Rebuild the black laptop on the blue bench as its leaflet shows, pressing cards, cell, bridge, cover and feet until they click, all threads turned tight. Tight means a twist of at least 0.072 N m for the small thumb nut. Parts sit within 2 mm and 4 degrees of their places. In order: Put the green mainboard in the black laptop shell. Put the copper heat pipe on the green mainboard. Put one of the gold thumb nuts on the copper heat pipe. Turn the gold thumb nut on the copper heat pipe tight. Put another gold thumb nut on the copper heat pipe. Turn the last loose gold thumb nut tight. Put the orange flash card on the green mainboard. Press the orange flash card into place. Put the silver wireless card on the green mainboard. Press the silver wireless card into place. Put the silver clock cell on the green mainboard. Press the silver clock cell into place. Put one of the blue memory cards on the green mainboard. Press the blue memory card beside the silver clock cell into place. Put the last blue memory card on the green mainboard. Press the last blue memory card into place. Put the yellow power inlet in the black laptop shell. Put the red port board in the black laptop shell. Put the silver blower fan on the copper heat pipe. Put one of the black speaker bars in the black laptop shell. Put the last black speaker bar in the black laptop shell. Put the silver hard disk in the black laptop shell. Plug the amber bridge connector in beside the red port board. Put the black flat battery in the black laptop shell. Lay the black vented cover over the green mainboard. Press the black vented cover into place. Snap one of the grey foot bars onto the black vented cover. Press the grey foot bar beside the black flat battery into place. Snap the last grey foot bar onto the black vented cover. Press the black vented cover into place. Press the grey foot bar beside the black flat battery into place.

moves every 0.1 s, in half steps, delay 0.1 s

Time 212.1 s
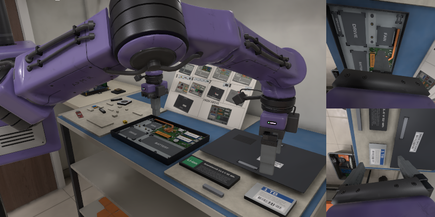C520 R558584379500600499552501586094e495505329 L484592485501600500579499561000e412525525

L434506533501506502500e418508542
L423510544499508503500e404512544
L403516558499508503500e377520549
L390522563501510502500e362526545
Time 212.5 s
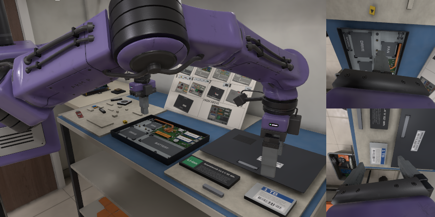C520 R559584378500600500552500585094e495505329 L472593491500600500581500558000e399525531

L398528556501508502500
L416534543501508502500
L445538529
L470538515
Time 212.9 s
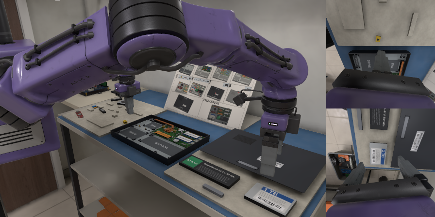C520 R558584378500600500552500585094e495504329 L457597500500600500584500555000e383529535

L487528506
L498516501
hold
hold
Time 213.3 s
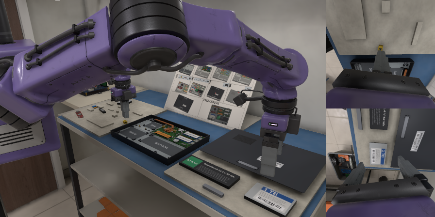C520 R559584378500600500552500585094e495504329 L454600502500600500584500554000e382530535

hold
hold
hold
L499500498
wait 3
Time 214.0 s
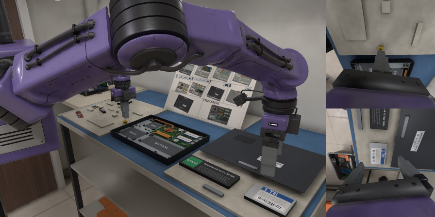C520 R558584378500600500552500585094e495504329 L454600502500600500584500554000e382530535

hold
L499510503500500500523
L494518507500502500500
L491526510
L491530508
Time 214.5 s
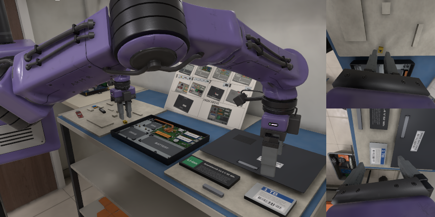C520 R559584378500600500552500585094e495504329 L453602503500600500584500554023e380530535

L495528504
L499524503
L502518499
hold
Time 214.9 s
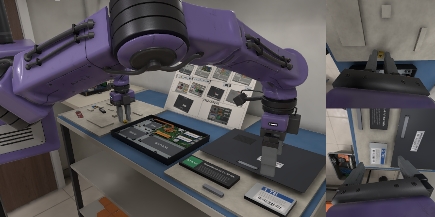C520 R558584378500600500552500585094e495504329 L452606504500600500585500553023e380532535

hold
L502502499
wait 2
L502500499500500500486
hold
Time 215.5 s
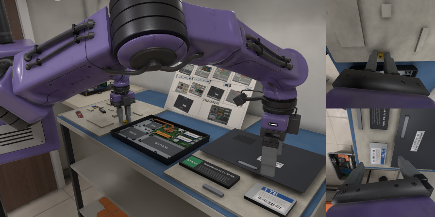C520 R558584378500600500552500585094e495504329 L452607504500600500585500553021e380532535

hold
L501502497
L501496497
L501484497500500500495
L504468498500500500504
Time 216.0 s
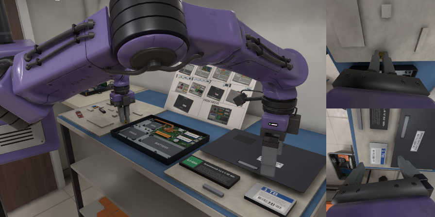C520 R559584378500600500552500585094e495504329 L452606504500600500585500553013e380531536

L508452499500502500500e477492501
L510452498500512500500
L513464499500526500500
L517478499500548500500
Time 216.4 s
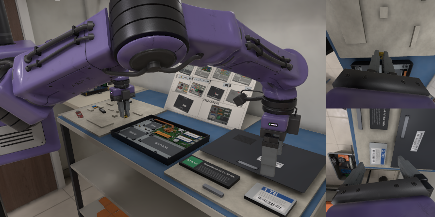C520 R558584378500600500552500585094e495505329 L453599504500600500587500549013e379530536

L522488501500572500500
L529490502500592500500
L537492504500606500500e509514500
L541494504500614500500e513518499
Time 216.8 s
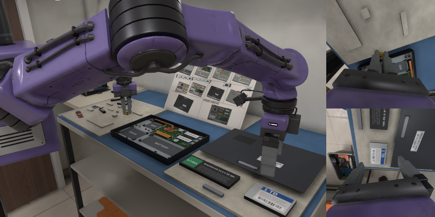C520 R558584378500600500552500585094e495505329 L457597504500600500600500506013e383529535

L541496504500618500500e513520501
L542496506500620500500e512516497
L542496506499620498500e512516497
L541500504499616498500e512520497
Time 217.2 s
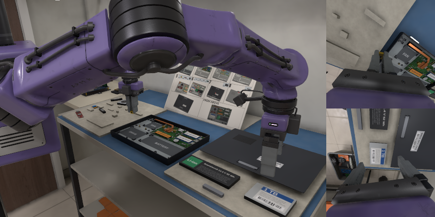C520 R558584378500600500552500585094e495505329 L463596505500600500583500444013e388532534

L538500503499610498500e512520497
L534502503502594499500e510516498
L528502503502576499500e504514498
L522502501502562499500e502512499
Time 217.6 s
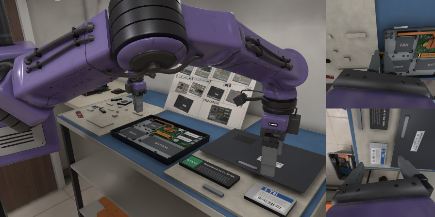C520 R558584378500600500552500585094e495505329 L469596506500600500542500409013e392534533

L520502500500556500500e496514500
L522502501500562500500
L528504503500574500500
L532506503500592500500
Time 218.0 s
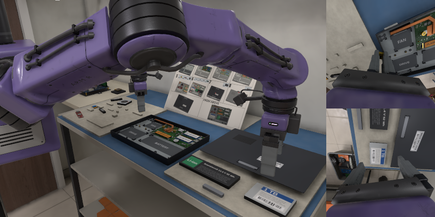C520 R558584378500600500552500585094e495504329 L472596507500600500509500400013e395536532

L537508504500604500500e511524495
L537508504500608500500e513526494
L534510503500602500500e507532495
L527512501499588498500
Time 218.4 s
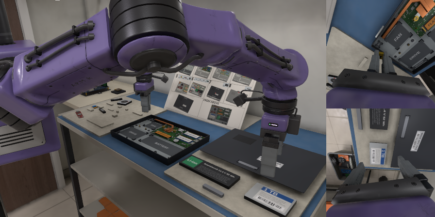C520 R559584378500600500552500585094e495505329 L477597508500600500460500408013e398538531

L520514502500566500500
L515520500500544500500
L513526499
L508528499
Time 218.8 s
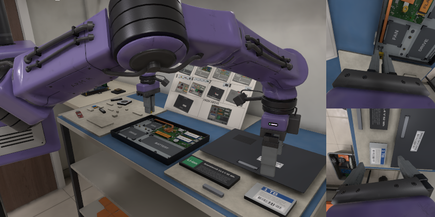C520 R558584378500600500552500585094e495505329 L480599508500600500429500429013e402542529

hold
hold
hold
hold
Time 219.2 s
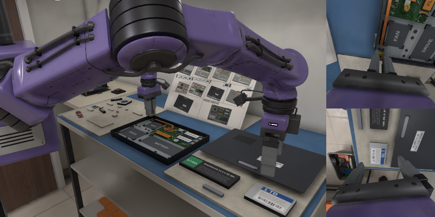C520 R558584378500600500552500585094e495505329 L480602508500600500428500430013e402543529

L501508497503502497500
L501512497506502493500
L501518497508502492500
L501520497508500492500
L501520497507500495500
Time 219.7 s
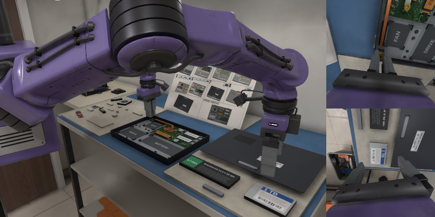C520 R558584378500600500552500585094e495505329 L480603508503600503428504431013e400544530

L501520497
L501518497
L501516497
L501512497
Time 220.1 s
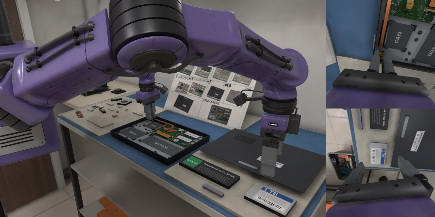C520 R559584378500600500552500585094e495505329 L480606508505600505428507431013e400545530

hold
hold
hold
L501508497500500500510
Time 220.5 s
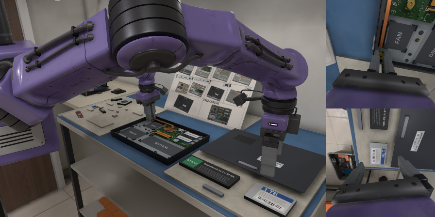C520 R558584378500600500552500585094e495505329 L480606508505600505428507431013e400545530

L501508497500500500503
L499506498
L499494498
L498480496
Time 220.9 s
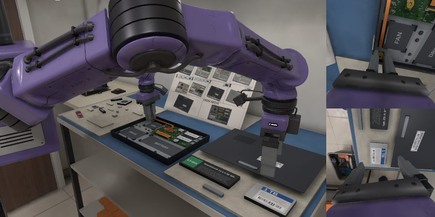C520 R558584378500600500552500585094e495505329 L480606508506600505428508431016e400545530

L492462497e478492510
L488448497500498500500
L481452502500486500500
L474464505500472500500
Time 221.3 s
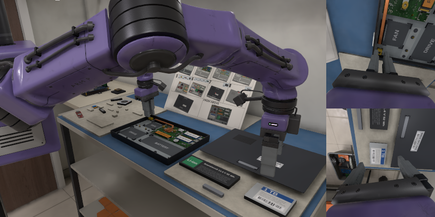C520 R558584378500600500552500585094e495505329 L478600508506600505429508430016e398542531

L457474512500452500500
L437476517500436500500
L415476524500416500500
L396476528499400498500e390474522
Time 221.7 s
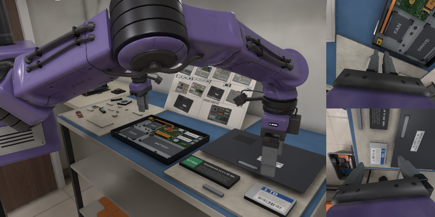C520 R559584378500600500552500585094e495505329 L470595510504600507454508411016e390538534

L385480531499390498500e370480518
L380484531499386498500e362486510
L385488531499390498500
L392494528499396498500
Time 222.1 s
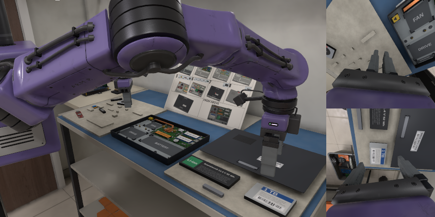C520 R558584378500600500552500586094e495505329 L451592516502600508513508401016e373534536

L409496522497412499500
L427498517497428499500
L445500513498446501500
L455502511498454501500
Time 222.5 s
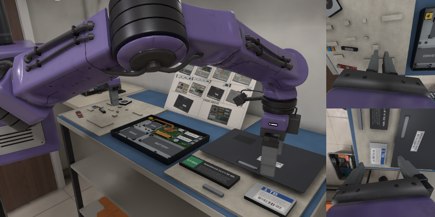C520 R558584378500600500552500585094e495505329 L438591519500600507554506416016e359533534

L453502512500452500500
L441502515499442498500
L424502520499424498500
L406504524497410497500
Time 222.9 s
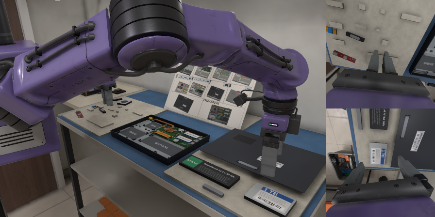C520 R559584378500600500552500585094e495505329 L429591522499600506577505436016e349532531

L392508528497396497500
L384512529497388497500
L384518529497388497500
L389520527494392496500
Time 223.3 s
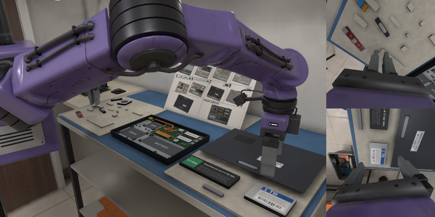C520 R558584378500600500552500585094e495505329 L413593526498600504598502482016e335532524

L404522525496406495500e412486414
L422522521497420497500
L443522514497442499500
L463522510498460501500
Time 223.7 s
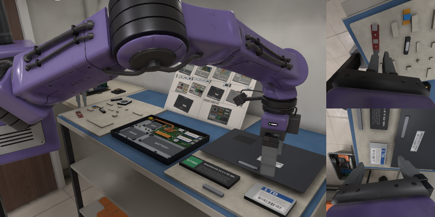C520 R558584378500600500552500585094e495504329 L397596531500600500593500536016e317529509

L478528505498478501500
L490530502
L496524500500496500500
hold
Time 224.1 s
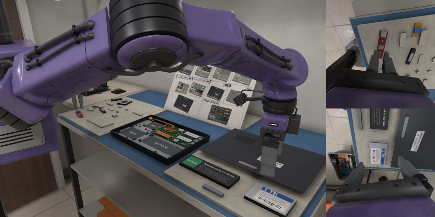C520 R558584378500600500552500585094e495504329 L394600531500600500589500545016e316529507

hold
hold
hold
hold
L500508504500500500507
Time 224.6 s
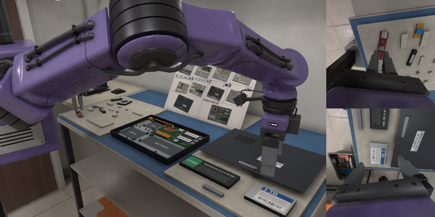C520 R558584378500600500552500585094e495504329 L394601531500600500589500545016e316529507

L499518507
L496526511
L496530511
L499528507501498502500
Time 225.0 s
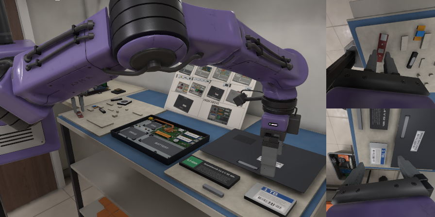C520 R558584378500600500552500585094e495504329 L393604533500600500589500545023e316530507

L500524504
L502516499
hold
hold
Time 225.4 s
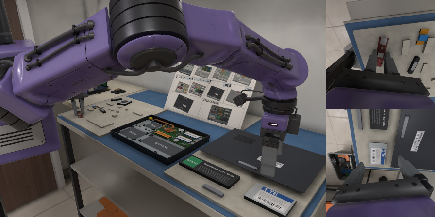C520 R559584378500600500552500585094e495504329 L393607534499600500589501546023e317530508

hold
L502502499500500500488
hold
L502502499500500500494
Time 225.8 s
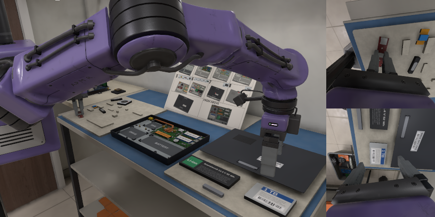C520 R559584378500600500552500585094e495504329 L393607534500600500589500546015e317530508

hold
L501500497
L501488497
L503474497
L511456495
L523444488
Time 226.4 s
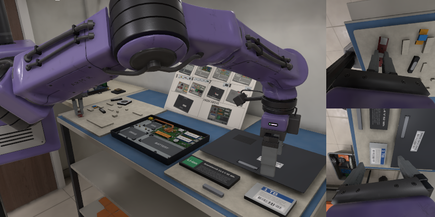C520 R558584378500600500552500585094e495504329 L393605534500600500589500546015e316530508

L551444478500496500500
L578452464500492500500
L609462446500488500500
L631470430500486500500
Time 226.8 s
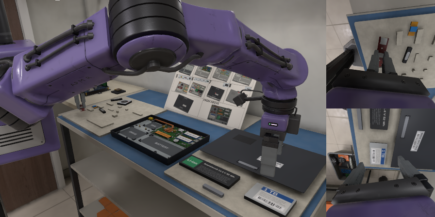C520 R558584378500600500552500585094e495504329 L401597530500600500587500548015e322529515

L640476415500486500500
L637482409500486500500
L621488417500488500500
L600494430499490498500
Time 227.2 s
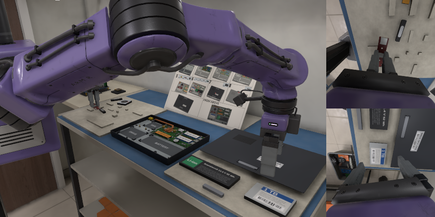C520 R559584378500600500552500585094e495504329 L422593518499600500584500555015e344532529

L580498448499492498500
L567500458499492498500e557514516
L574502455499492498500
L590506445500490500500
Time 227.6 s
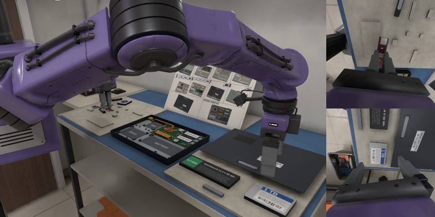C520 R558584378500600500552500585094e495505329 L435592510500600500581500559015e359534534

L616510432500488500500
L634514422500486500500
L642522416500486500500e648514490
L637528418499486498500e636518477
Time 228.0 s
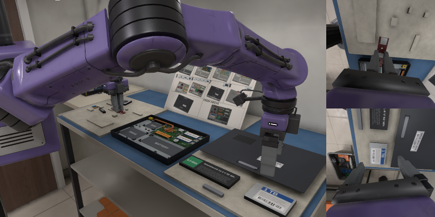C520 R559584378500600500552500585094e495505329 L452594499499600500577501564015e384535535

L616534430499488498500e610524472
L590536445499490498500e578526473
L559540465
L533540481
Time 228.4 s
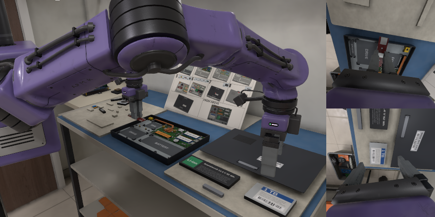C520 R559584378500600500552500585094e495504329 L470598489499600500573501569015e402539530

L514530492
L505518498
hold
hold
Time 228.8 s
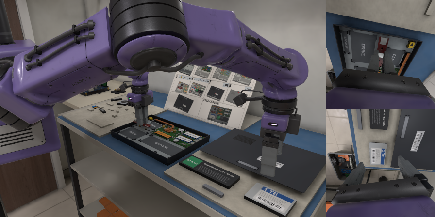C520 R558584378500600500552500585094e495504329 L473603487500600500572501569015e403540529

hold
hold
L502508499
L502514499502498499500
L502520499
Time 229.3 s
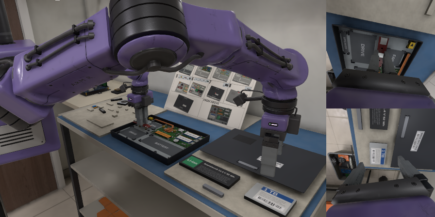C520 R558584378500600500552500585094e495504329 L473603487500600500572500569015e403541529

L501520497
L501518497
L501516497
L502512499
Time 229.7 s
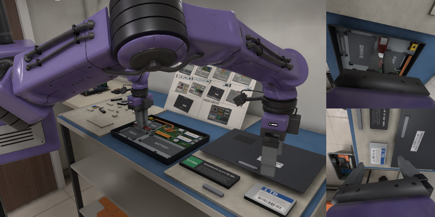C520 R559584378500600500552500585094e495504329 L473606487500600501572500570015e403542529

hold
hold
L502506499500500500510
L502506499498500501504
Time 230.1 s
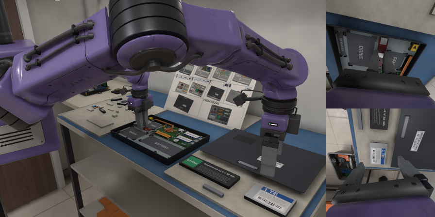C520 R558584378500600500552500585094e495504329 L472606487500600501572499570025e403542529

L504504498
L503494497
L502480499500500500500
L500458504e475488513
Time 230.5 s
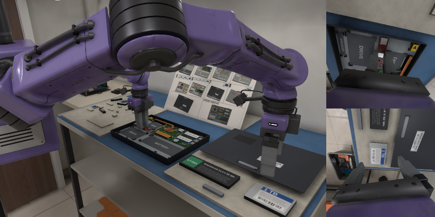C520 R559584378500600500552500585094e495504329 L473606487500600500572500570019e403541529

L496444515
L488442538500496500500
L479450566500492500500
L467460600500488500500
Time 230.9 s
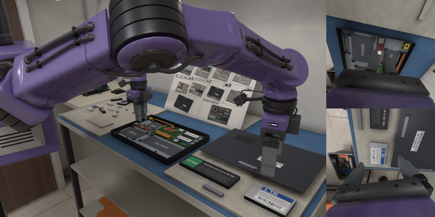C520 R559584378500600500552500585094e495505329 L471597492500600500570500571019e399537531

L457466626500486500500e391486530
L451474642501484502500e387494526
L451480644501484502500e392498519
L457488626501486502500
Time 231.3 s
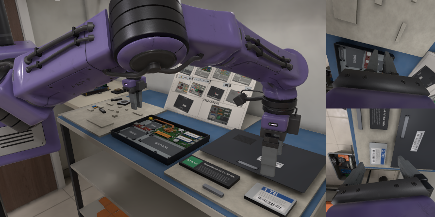C520 R558584378500600500552500585094e495505329 L464592513501600500564500577019e385535535

L463494606501488502500
L472496580500490500500
L479498566500492500500
L477500571500492500500
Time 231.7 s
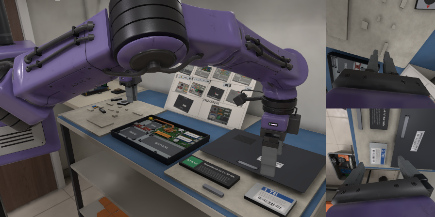C520 R559584378500600500552500585094e495505329 L459591527500600500560500580019e378534536

L469502590501490502500
L461506615501486502500e454504499
L455512636500484500500e451508497
L450520644502484499500e457510497
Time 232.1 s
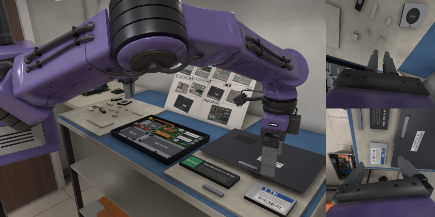C520 R559584378500600500552500585094e495505329 L453591545500600500554500584019e371534536

L452526639502484499500e471510498
L458530614503486501500
L470532585
L481536552503494501500
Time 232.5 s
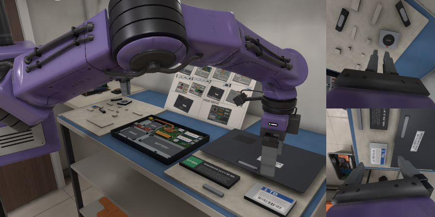C520 R558584378500600500552500585094e495505329 L446596565500600500548500588019e368535535

L492536527
L496526511
L499516503
L501506497500500500500
